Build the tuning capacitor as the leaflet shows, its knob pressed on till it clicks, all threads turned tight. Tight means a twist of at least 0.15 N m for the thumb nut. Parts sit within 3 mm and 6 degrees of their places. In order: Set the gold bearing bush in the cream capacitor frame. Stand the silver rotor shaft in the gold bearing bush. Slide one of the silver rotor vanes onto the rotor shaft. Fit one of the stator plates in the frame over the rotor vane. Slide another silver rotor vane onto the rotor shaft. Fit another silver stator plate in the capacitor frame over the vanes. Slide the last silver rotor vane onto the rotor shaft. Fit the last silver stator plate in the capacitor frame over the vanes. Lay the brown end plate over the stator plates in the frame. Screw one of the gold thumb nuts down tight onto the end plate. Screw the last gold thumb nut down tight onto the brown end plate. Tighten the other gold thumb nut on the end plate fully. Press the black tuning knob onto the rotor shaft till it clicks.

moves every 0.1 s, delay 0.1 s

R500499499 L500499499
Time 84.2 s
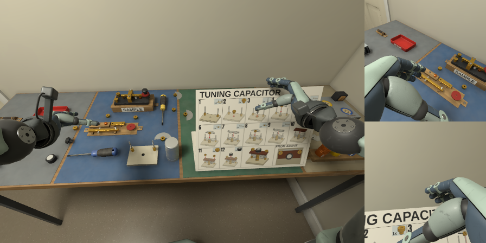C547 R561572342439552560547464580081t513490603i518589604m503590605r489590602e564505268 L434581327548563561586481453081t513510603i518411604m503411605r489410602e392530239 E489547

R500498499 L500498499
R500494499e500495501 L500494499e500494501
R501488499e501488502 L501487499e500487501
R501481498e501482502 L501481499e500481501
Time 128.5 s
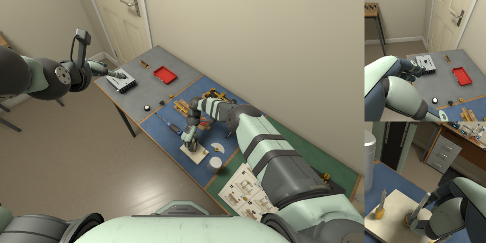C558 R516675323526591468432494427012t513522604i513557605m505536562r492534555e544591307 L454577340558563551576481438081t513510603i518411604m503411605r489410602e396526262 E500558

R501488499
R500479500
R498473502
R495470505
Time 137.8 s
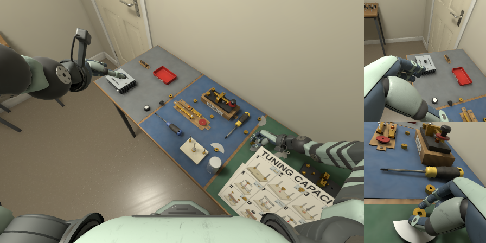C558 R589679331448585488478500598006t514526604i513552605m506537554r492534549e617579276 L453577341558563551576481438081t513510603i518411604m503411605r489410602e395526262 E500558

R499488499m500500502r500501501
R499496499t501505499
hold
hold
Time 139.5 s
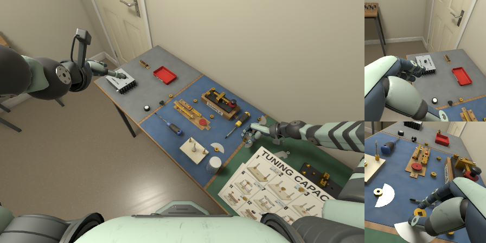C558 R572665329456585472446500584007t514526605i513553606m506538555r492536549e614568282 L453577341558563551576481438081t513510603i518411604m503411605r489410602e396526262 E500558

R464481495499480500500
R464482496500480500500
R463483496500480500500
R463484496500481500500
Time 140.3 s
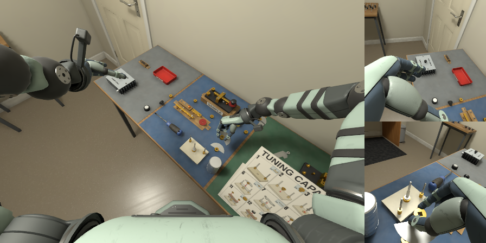C558 R541651325480585451408501538007t514526605i513553606m506538555r492536549e592557300 L453577341558563552576481438081t513510603i518411604m503411605r489410602e396526262 E500558

R461490495500481500500
R460492494500481500500
R461496494500480500500
R464506494500480500500
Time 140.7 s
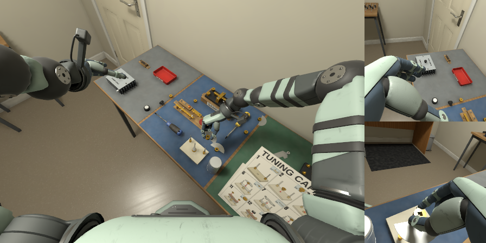C558 R525648323495584447401501511007t514526605i513553606m506538555r492536549e577556306 L453577340558563552576481438081t513510603i518411604m503411605r489410602e396526262 E500558

R469515495500482500500
R480522497500486500500
R493523498501492500500
R500516498
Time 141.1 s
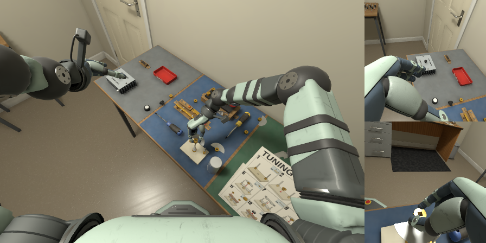C558 R517656322506584447400501490007t514526605i513553606m506538555r492536549e566565310 L454577340558563551576481438081t513510603i518411604m503411605r489410602e396526262 E500558

hold
R502500499500500501500
R501499499
R500499499500500500500
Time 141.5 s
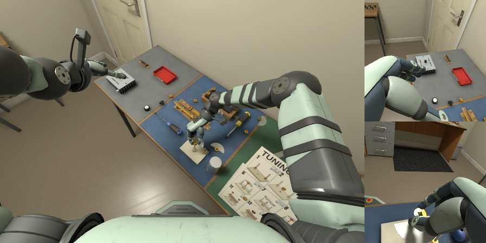C558 R516658322506584447401500490007t514526605i513553606m506538555r492536549e565567310 L453577340558563552576481438081t513510603i518411604m503411605r489410602e396526262 E500558

R500499500
R501502500501500501500
R502505500501501502500
R503507500501501502500
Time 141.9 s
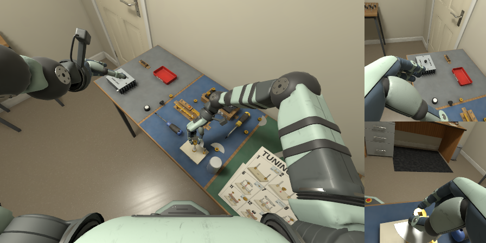C558 R517659322505585448401499490007t514526605i513553606m506538555r492536549e566568310 L453577340558563551576481438081t513510603i518411604m503411605r489410602e396526262 E500558

R502507500
R501507499
R500506499
R500504499
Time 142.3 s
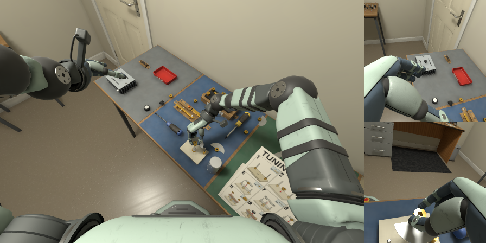C558 R517662322504585448400498491007t514526605i513553606m506538555r492536549e565571310 L453577340558563551576481438081t513510603i518411604m503411605r489410602e396526262 E500558

hold
hold
R501499498
hold
hold
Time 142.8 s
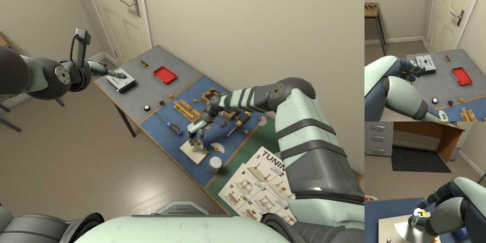C558 R517663322504585448400498490007t514526605i513553606m506538555r492536549e565571310 L453577340558563551576481438081t513510603i518411604m503411605r489410602e396526262 E500558

hold
hold
R501500499
R502500499
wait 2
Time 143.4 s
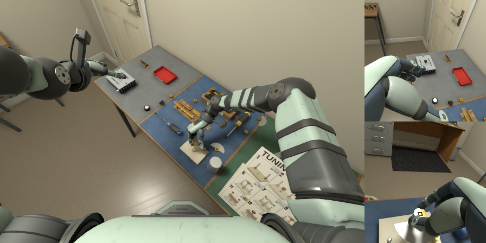C558 R517663322504585448400499490007t514526605i513553606m506538555r492536549e565571310 L453577340558563551576481438081t513510603i518411604m503411605r489410602e396526262 E500558

hold
R501505499
R501512499
R501516499501501501500
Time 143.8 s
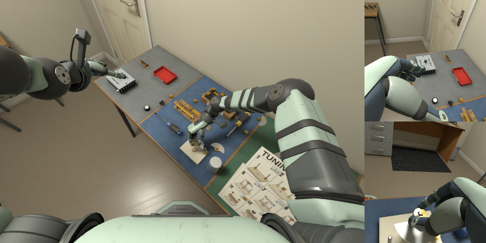C558 R517665322504585448400499490007t514526605i513553606m506538555r492536549e565573310 L453577340558563551576481438081t513510603i518411604m503411605r489410602e396526262 E500558

R500516499
R501516499502501501500
R500516499
R501515498
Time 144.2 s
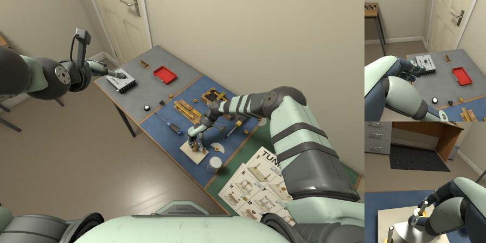C558 R517672322502586449400497492007t514526605i513553606m506538555r492536549e564579310 L453577340558563551576481438081t513510603i518411604m503411605r489410602e396526262 E500558

R501514499501501500500t502506498m500499501
R502509500t502507498i501493498
Rt502508498i501492498m500500499
Rt501509498i501491497r500500499
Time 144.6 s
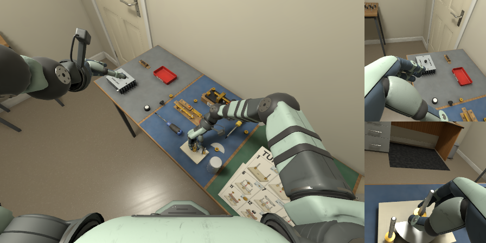C558 R517676322502587450400497492006t515526604i513553606m506537556r492536549e564583309 L453577341558563551576481438081t513510603i518411604m503411605r489410602e396526262 E500558

R501499499t500507498i501492497m500501498r500500498
hold
Rt500504499i500496499r500500499
Rt500501500i500500501m500499501r500500501
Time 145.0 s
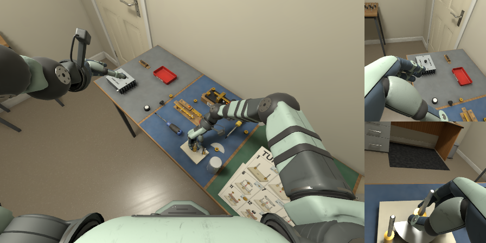C558 R517676323502587450400498492007t515526604i513552605m506538554r492536547e564583309 L453577340558563551576481438081t513510603i518411604m503411605r489410602e396526262 E500558

Rt501500500i500501500
Rt500499500i500501500m500500501
Rt500499500
Rt500499500i500501500
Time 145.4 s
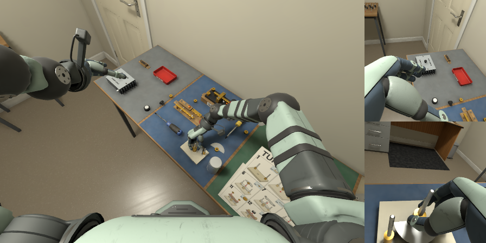C558 R517676323502587450400497492009t516525605i513554606m506537555r492536549e564583309 L453577340558563551576481438081t513510603i518411604m503411605r489410602e396526262 E500558

Rt500495500i500505500r500500501
Rt499494500i500506500m500500502r500499503
Rt498495500r500499504
Rt498498500m500500505r500499504
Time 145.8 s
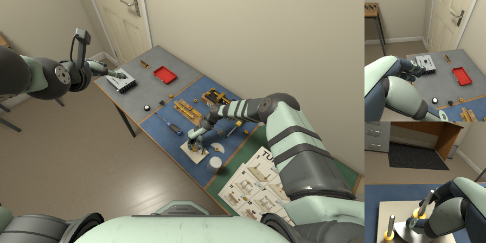C558 R517676323502587450400497492016t515519605i513560606m506537556r492535551e564583309 L453577340558563551576481438081t513510603i518411604m503411605r489410602e396526262 E500558

Rt498499500m500500505r500499504
hold
hold
Rm499500501
R500495499
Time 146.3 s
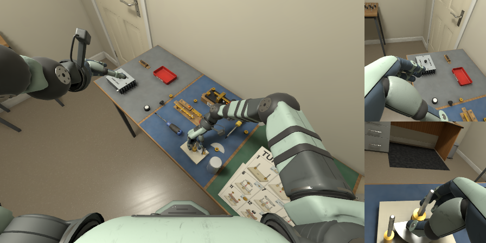C558 R517676323502587450400497492018t513519605i513560606m505537561r492534555e564583309 L453577340558563551576481438081t513510603i518411604m503411605r489410602e396526262 E500558

R500487499
R501479499
R501472498
R501468498
